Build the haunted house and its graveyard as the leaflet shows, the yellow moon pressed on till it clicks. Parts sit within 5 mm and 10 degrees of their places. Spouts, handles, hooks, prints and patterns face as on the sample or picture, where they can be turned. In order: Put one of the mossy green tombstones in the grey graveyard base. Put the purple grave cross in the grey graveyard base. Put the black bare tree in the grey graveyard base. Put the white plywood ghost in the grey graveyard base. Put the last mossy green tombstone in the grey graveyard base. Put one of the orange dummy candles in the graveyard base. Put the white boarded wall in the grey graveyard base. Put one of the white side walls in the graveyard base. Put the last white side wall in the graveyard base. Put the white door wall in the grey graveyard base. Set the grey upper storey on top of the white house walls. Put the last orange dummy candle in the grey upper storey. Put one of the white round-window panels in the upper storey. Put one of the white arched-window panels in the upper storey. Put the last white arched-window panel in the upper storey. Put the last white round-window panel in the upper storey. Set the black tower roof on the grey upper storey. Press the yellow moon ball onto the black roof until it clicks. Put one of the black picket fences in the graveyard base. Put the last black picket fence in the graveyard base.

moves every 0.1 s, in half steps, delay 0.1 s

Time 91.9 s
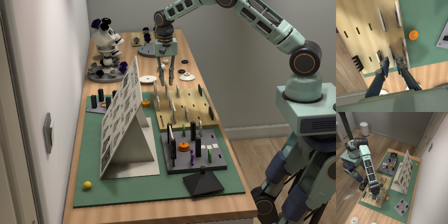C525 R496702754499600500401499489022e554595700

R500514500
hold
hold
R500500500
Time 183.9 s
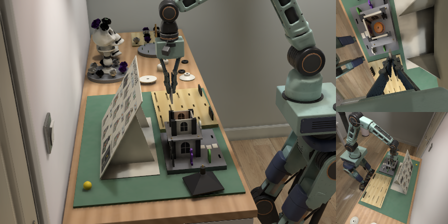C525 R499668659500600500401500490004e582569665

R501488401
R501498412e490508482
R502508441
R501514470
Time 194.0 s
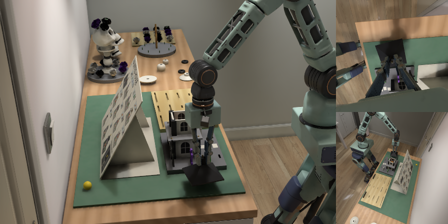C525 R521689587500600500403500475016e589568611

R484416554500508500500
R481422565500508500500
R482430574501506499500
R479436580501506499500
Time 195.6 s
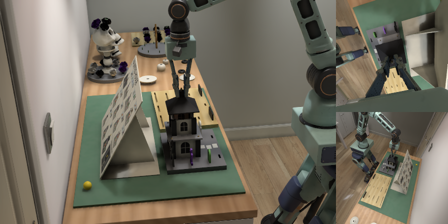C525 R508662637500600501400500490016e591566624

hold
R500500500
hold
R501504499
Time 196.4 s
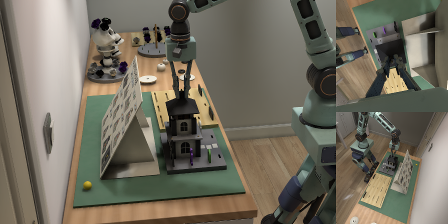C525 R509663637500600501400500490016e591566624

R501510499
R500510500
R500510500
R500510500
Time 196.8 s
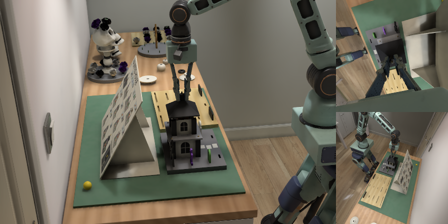C525 R509666637500600500400500490016e591566624

R500508500
R500508500
R500510500
R500510500
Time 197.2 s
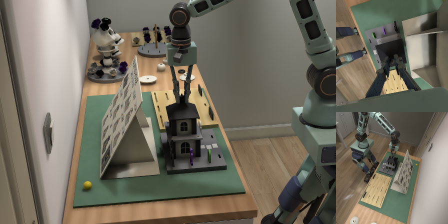C525 R509668637500600500400500490016e590566624

R500510500
R500510500
R500508500
hold
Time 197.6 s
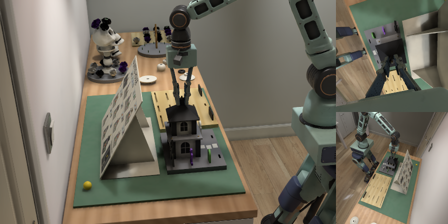C525 R509669637500600500400500490016e589567624

R500500500
hold
hold
hold
hold
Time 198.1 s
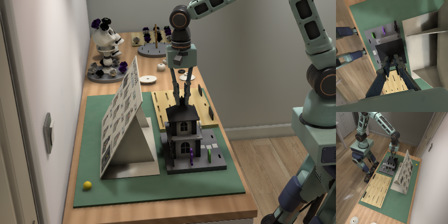C525 R509669637500600500400500490016e590567624

hold
R500500500500500500518
hold
hold
hold
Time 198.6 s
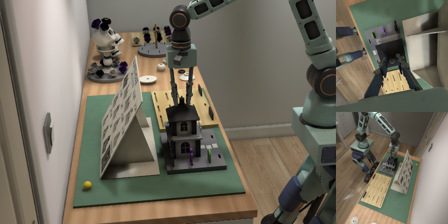C525 R509669637500600500400500490034e590567624

R500494500
R500482500
R500466500500498500500
R500452497
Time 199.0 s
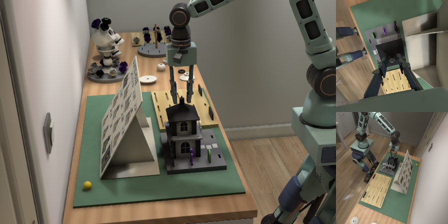C525 R509665637500600500401500490034e591566624

R500452480500494500500
R498466451500486503500
R494486422502480507500
R491504403503474508500
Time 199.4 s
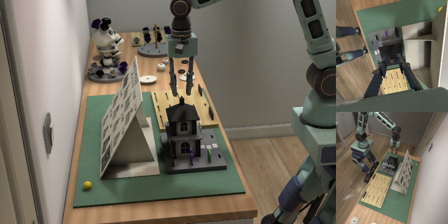C525 R508658627497600500402497481034e595565622

R484514396503470508500
R477524394504470507500
R470530399504470507518
R464534405503468508500
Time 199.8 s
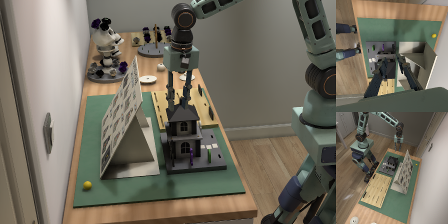C525 R503662605491600503409493459034e592566616

R456538410503466508500
R446542418504466510500
R435548426504466510500
R425550436507466510500
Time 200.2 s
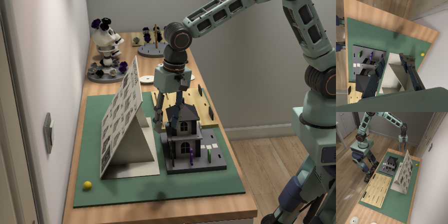C525 R489673585484599503425490435052e581572610

R417550451507466510500
R412552465507468510500
R408552478507468510500
R404552488507468510500
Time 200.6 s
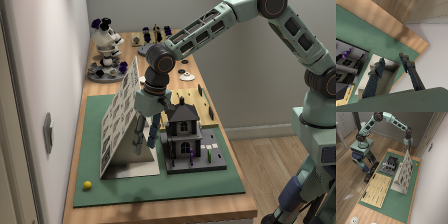C525 R473683578478597505442491419052e566584603

R402550501510470510500
R401548510510472510500
R401550516509472508500
R403550523509472508500
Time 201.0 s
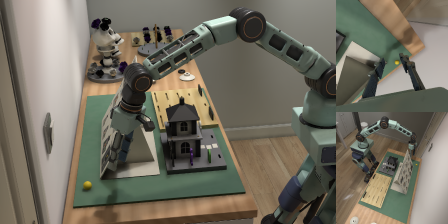C525 R452694579472596506461494408052e551602602

R407550527510474510500
R414548529510476510500
R431546525507480507500
R455536521504488504500
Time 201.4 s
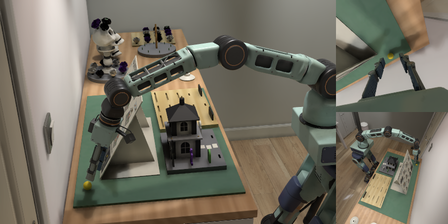C525 R434704584467594506478499402052e541622603

R476520510501494504500
R492508503501498504500
R497502503
hold
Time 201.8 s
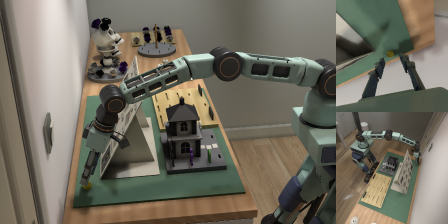C525 R431707585465593507481500402052e540626603

hold
R497506503
R496516504
R494532506
R493538507
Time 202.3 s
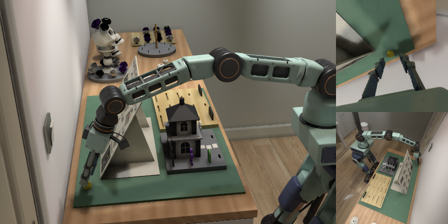C525 R431710586465593507481500402052e539629603

R494534506
R497522503500498500460
R500512500500498500460
R500504500500500500460
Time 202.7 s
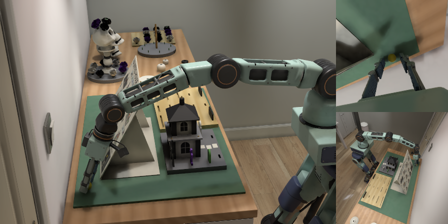C525 R430716587465593506482500402039e538633603

R500502500500500500460
hold
hold
hold
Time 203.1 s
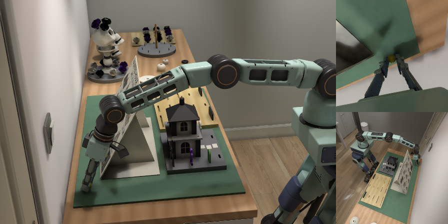C525 R430716587465593506482500402025e538633603

hold
R500490500
R504476499
R518462493500502500500
R539456485500504500500
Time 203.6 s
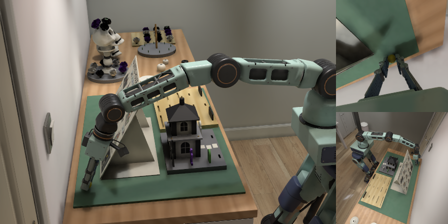C525 R431713587465593507481500402025e539627603

R563450478500504500500
R580446474501504499500
R589446477500506497500e555398495
R590450478500506497500e557410499
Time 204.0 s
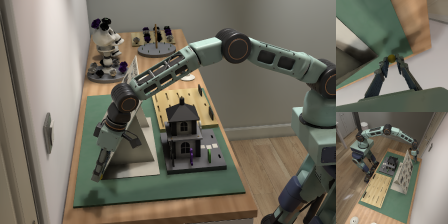C525 R445702582464593508479500402025e550604601

R589450486500506497500e561416497
R592448488500506497500
R592448497500506497500
R591448507501506496500
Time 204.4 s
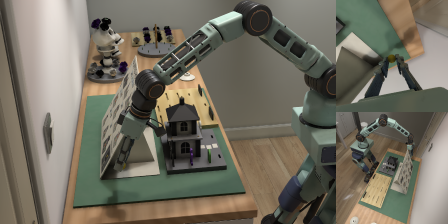C525 R464691578465593509474499403025e565585601

R587446514501506496500
R584446522500506497500
R581446537501506499500
R576446548501506499500
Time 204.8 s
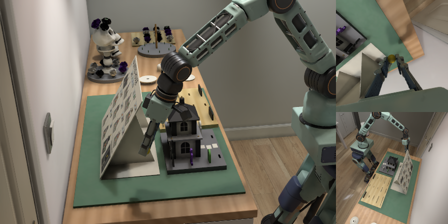C525 R485678583465593511470500405025e582572606

R569448558500506497500
R562448568500506497500
R552452575500508497500
R545454583501508499500
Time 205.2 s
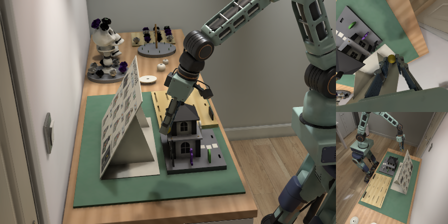C525 R498668595466593511466499406025e599564614

R539460590503506497500
R532462594501506499500
R525468596501506499500
R520472597501506499500
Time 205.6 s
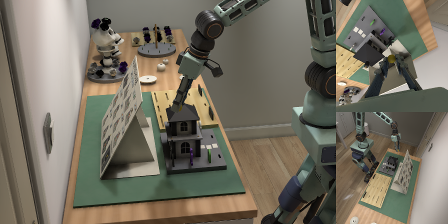C525 R506659614467593513462499408025e611561620

R515480594
R510488585501504499500
R505500561
R502508535
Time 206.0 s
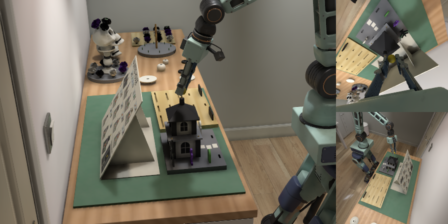C525 R510655634468594514459500409025e615560623

R500508514501502501500
hold
hold
hold
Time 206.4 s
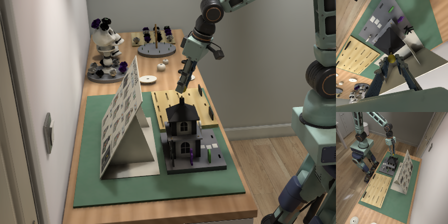C525 R510656636468593515458500409025e615560623

hold
R500504500
R500508500
R497510500
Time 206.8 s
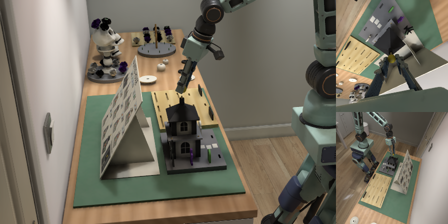C525 R510657636468593515458500409025e614560623

R497510500
R499508501499500499500
R500508500
R500510500
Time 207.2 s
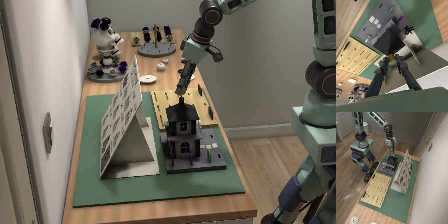C525 R509659636468594514458500409025e613560623

R500510500
R500510500
R500510500
R500510500
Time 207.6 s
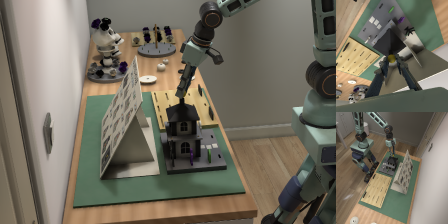C525 R509661636468594514458500409025e612560623

R500510500
R500508500
R501508499
hold
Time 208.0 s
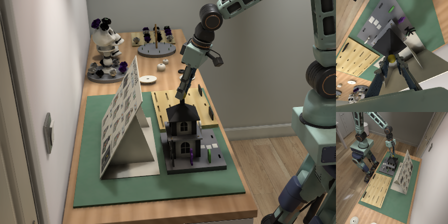C525 R509662636468594515458500409025e612560623

R500500500
hold
hold
hold
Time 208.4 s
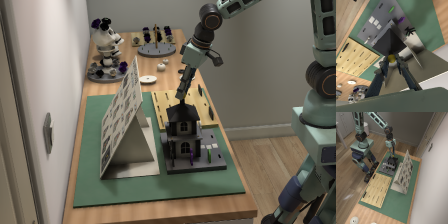C525 R509662636468594514458500409025e611560623

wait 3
R501504499
R501508499
R501512499
R501516499
R500520500
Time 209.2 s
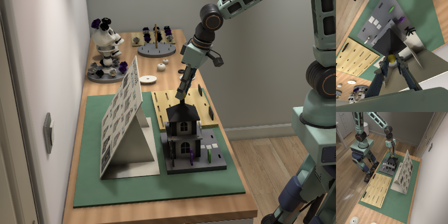C525 R509662636467593515458500409025e612560623

R500524500
R500528500
R501530499
R501530499
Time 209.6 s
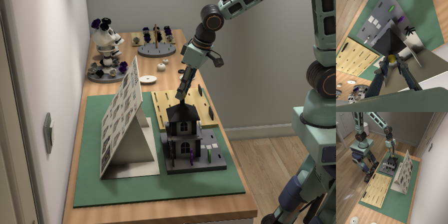C525 R509663636466593515458499409025e612560623

hold
hold
R501514499
R501504499500500494521
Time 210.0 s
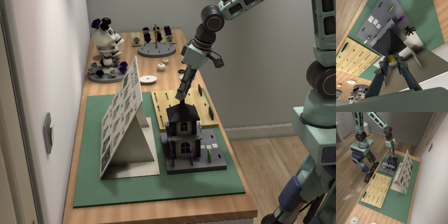C525 R509663636467593515458500409025e612560623

R501500499
hold
hold
hold
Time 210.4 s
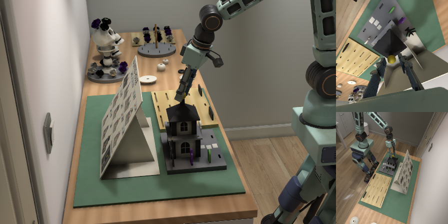C525 R509663636469594515459500409046e611561623

hold
R500498500
R500488500
R499472501
R500454503499502501500
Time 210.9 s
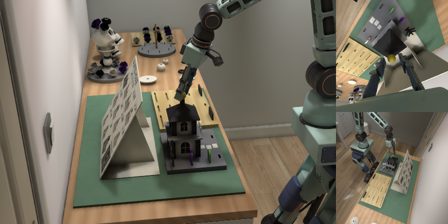C525 R509660636469594515458500409046e612560623

R500448511497506500500
R499466535494514497500
R497490561491520495500
R499516579489526495500
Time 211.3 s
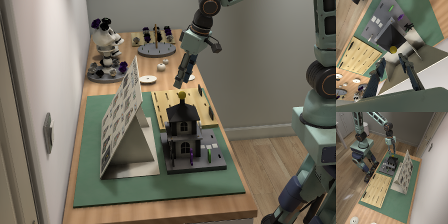C525 R509653643472595514450497413046e613560624

R505530590486532495476
R515542592487534493500
R519548587489534492500
R524554584489534492500
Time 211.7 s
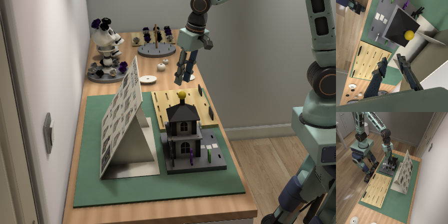C525 R512661662479597510430492429023e603562627

R530556584490534493500
R537558580490534493500
R542560574491534492500
R547564570491534492500
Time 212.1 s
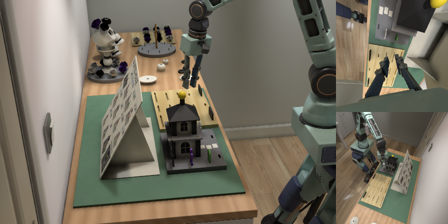C525 R520674680487599506414492450022e594565632

R551566568493536490500
R555568564493534490500
R558570558494532492500
R556570551496530490500
